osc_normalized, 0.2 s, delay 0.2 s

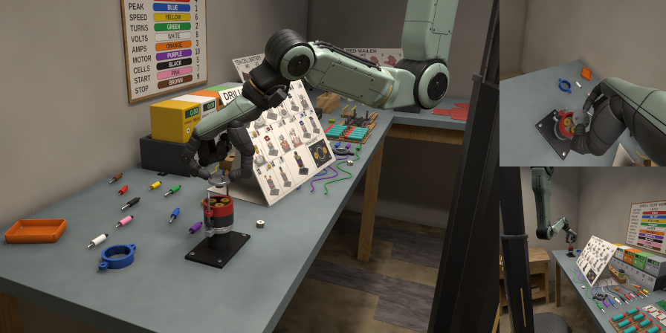R 472 235 145, 0 0 -100, 100 1 0, 20, tips 22 28 130, 23 81 131, 8 54 76, -14 52 67. Base. Camera 304 975 443, 14 -93 -34, -99 -15 1

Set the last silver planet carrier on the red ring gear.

[0.002, 0.005, -0.087, -0.007, -0.001, -0.001, 0.91, 0.000, 0.000, 0.000, 0.000, 0.000, 0.000, 0.000, 0.000, 0.000, 0.000, 0.000, 0.000, 0.000, 0.000, 0.000]
